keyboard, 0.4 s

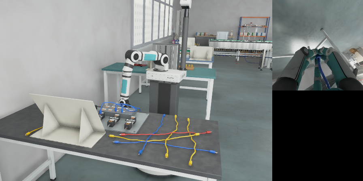R 29 868 1790, 51 79 -35, 60 -62 -51, 10, tips 0 -11 146, 12 -4 146, 8 11 146, -8 11 146, -11 -4 147. Base. Camera 1499, 0 29 96, 100 -1 0

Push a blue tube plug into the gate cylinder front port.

> r109 w29 i6 e6 j5 z9 thumb 0 3 -3 index -4 1 -5 middle -3 -3 -5 ring 2 -3 -5 little 4 1 -5
